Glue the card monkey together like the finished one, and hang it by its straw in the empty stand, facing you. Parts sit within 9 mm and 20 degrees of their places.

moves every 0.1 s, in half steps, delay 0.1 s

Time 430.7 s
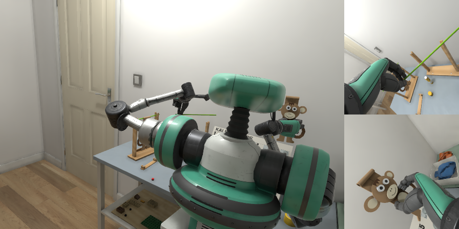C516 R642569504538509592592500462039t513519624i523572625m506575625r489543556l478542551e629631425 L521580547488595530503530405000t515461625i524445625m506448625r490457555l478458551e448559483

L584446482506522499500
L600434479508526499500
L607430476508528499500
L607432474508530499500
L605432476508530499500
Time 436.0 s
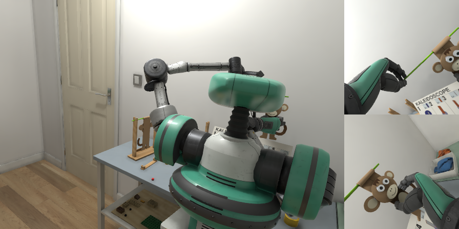C516 R622569512538508592592500462039t513519624i523572625m506575625r489543556l478542551e624624435 L590542531516588544452546425000t516461625i524445625m506448625r490457555l478458551e485524487

R457500518e503468526
R457500518e501468524
R460500516e500468522
R466500515e498474521 L500500498
R481500508e498484513
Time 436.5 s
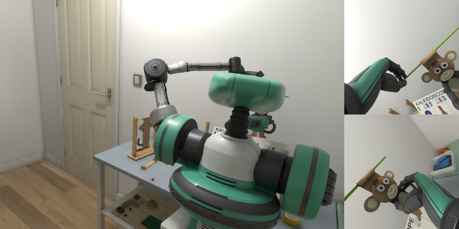C516 R612570517538508592592500462039t513519624i523572625m506575625r489543556l478542551e624616441 L590542531516588544452546425000t516461625i524445625m506448625r490457555l478458551e485524487

hold
R500498500
hold
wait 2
Lt500494498i499502499m500503498
Lt500500501i500501500m500501500
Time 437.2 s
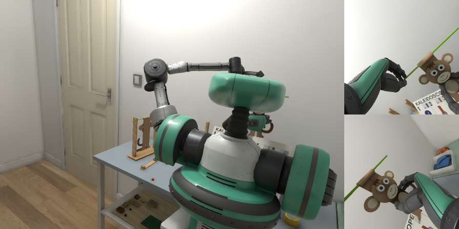C516 R611570517538509592592500462039t513519624i523572625m506575625r489543556l478542551e624616442 L590542531516588544452546425000t516461625i523445625m506448625r490457555l478458551e485524487

Lt500501500i500499500m500499500
Lt500501500i500498500m500498500
Lt500501499i500497500m500498500
Lt500502499i500497500m500497500
Lt500508499i500492500m500490500r500501504l500501503
